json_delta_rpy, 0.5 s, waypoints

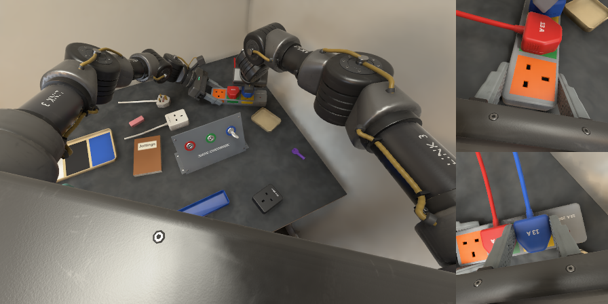R 702 62 68, 49 6 -87, 12 -99 0, 48. L 683 171 19, 12 -81 -58, -99 -14 0, 61. Base. Camera 110 14 628, 47 10 -88, 21 -98 0

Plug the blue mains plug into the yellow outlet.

{"right": {"position": {"x": 1.4, "y": -0.6, "z": -0.3}, "rotation": {"roll": -0.2, "pitch": 0.2, "yaw": 0.0}, "grip": 0.57}, "left": {"position": {"x": -0.8, "y": 0.8, "z": -9.1}, "rotation": {"roll": 0.8, "pitch": 0.7, "yaw": 0.2}, "grip": 0.44}}
